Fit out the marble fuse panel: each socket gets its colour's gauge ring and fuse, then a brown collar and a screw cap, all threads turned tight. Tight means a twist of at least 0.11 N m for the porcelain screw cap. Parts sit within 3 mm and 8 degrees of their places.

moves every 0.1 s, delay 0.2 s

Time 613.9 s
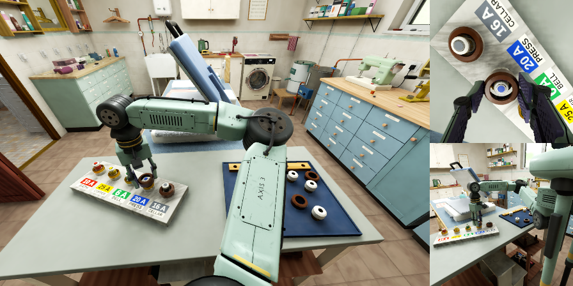C538 R438608335500600500412500453049e527554320

R500505500
R500506500
R500506500
R500506500
R499505500
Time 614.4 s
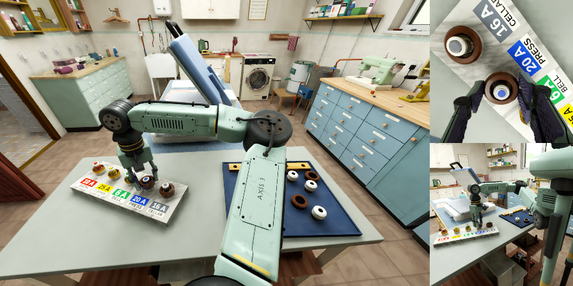C538 R438611335500600500412500453049e527556320

R499505500
R500504500
R501502500500500500510
hold
hold
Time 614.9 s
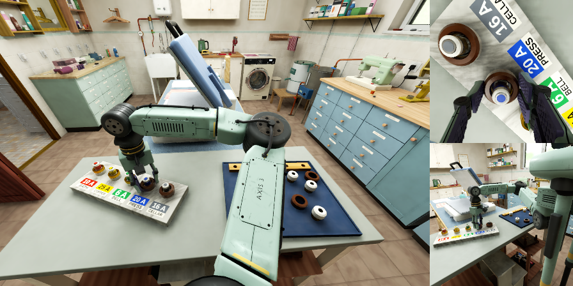C538 R438613335500600500412500453049e527557321

hold
hold
hold
R500488500
R502475500
R513464497e510484490
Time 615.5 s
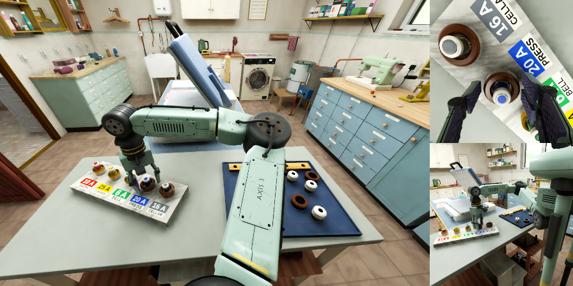C538 R438613335500600500412500453059e527557321

R527463494500500500506e522483484
R541472491e535490479
R551485489e545500475
R556494487e550506471
R556498486e549510469
